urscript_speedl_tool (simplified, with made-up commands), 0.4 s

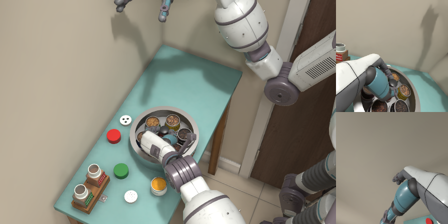R -73 780 901, -52 9 -85, -84 12 53, 119, tips 21 -14 152, 30 130 154, 6 130 155. L -14 1165 753, 23 60 76, 96 -1 -28, 13, tips 23 -35 153, 24 -81 155, 9 -56 78. Camera 1248, 0 81 58, 100 0 0

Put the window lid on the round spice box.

right: speedl(in_tool([0.000, 0.000, 0.000, 0.00, 0.00, 0.00]), a=5)
right: rq_move(0)
right: set_thumb([0.000, 0.000, 0.000])
right: set_index([0.000, 0.000, 0.000])
right: set_middle([0.000, 0.000, 0.000])
left: speedl(in_tool([0.000, 0.000, 0.000, 0.00, 0.00, 0.00]), a=5)
left: rq_move(212)
left: set_thumb([-0.002, 0.015, 0.000])
left: set_index([-0.003, -0.016, 0.000])
left: set_middle([0.000, 0.001, 0.005])
